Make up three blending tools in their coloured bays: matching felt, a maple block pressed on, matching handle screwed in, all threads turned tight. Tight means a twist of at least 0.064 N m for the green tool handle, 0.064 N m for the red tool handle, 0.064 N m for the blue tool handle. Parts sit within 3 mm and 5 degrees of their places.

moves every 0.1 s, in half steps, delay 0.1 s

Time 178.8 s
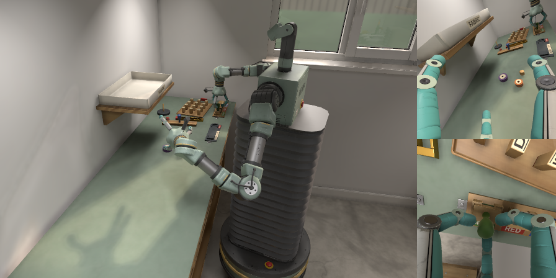C529 R524704736500600500544500590037t500473632i524512632m478514632e594639734 L467658555468518593594496533142t500582647i571459647m429459647e546682486

R502490501
R503482499
R501468498500498500500
R502456496t500497500i503502500m497502500
R503446493502492501500
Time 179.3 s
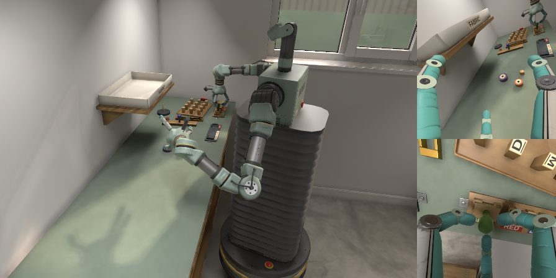C529 R524700736500600500544500590039t500472633i524513633m476514633e595637734 L467658555468518593594496533142t500582647i571459647m429459647e546682486

R505444487503484503500
R507450477503474503500
R508460471506468502500
R507470466507462503500
R505480465507460503500
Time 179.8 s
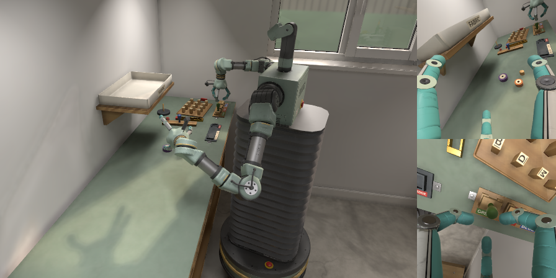C529 R525690732498600503528498596045t500469633i527515633m474516633e596632735 L467658555468518593594496533142t500582647i571459647m429459647e546682486

R505488465507458503500
R505492465507458503500
R504494465508458501500
R504496465510458502500
R502496464510458502500
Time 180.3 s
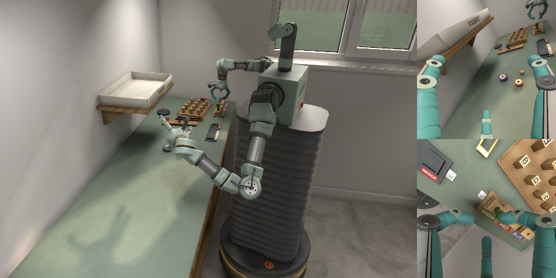C529 R525688724494600508495492600045t500469633i527515633m474516633e598632736 L467658555468518593594496533142t500582647i571459647m429459647e546682486

R499498465510458502500
R496498466510458502500
R496500466511458500500
R496500466511458500500
R495500465511458500500e481518492
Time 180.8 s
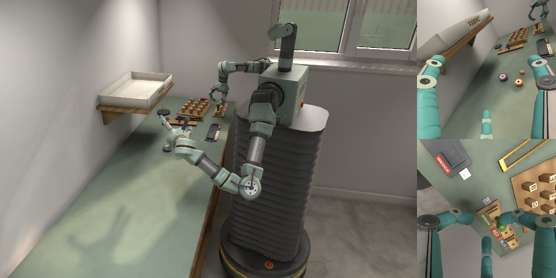C529 R524688717490599513463484591045t500469633i527515633m474516633e596634735 L467658555468518593594496533142t500582647i571459647m429459647e546682486

R492500467511458500500
R492502467512458498500
R489502468512458498500
R487504469512458498500
R485504468512458498500
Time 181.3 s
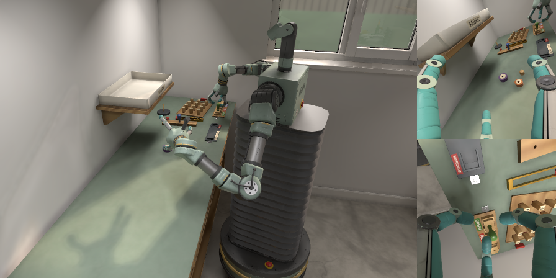C529 R522688709485597518434477572045t500469633i527515633m474516633e592637734 L467658555468518593594496533142t500582647i571459647m429459647e546682486

R482504469513460499500
R479504468513460499500
R475504471514460497500
R473506470514458497500
R470506473514458497500
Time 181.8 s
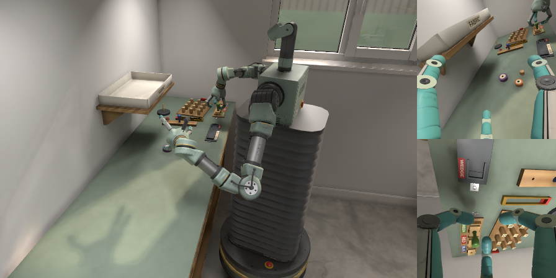C529 R517690702481596522415473544045t500469633i527515633m474516633e585640731 L467658555468518593594496533142t500582647i571459647m429459647e546682486

R466508473514460497500
R459508473514460497500
R450508473517460496500e453528472
R443508475517460496500
R432510477517460496500
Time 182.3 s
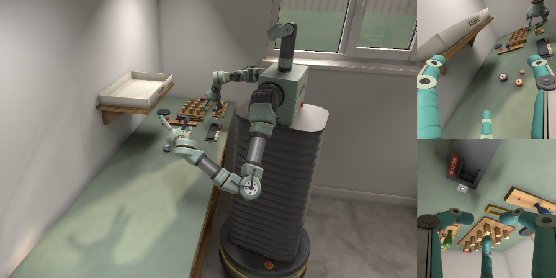C529 R507692697476593526405472511045t500469633i527515633m474516633e575644726 L467658555468518593594496533142t500582647i571459647m429459647e546682486

R421512481517462496500
R406512486514464497500
R396512490514468497500
R387512495512472498500
R385512501509478499500
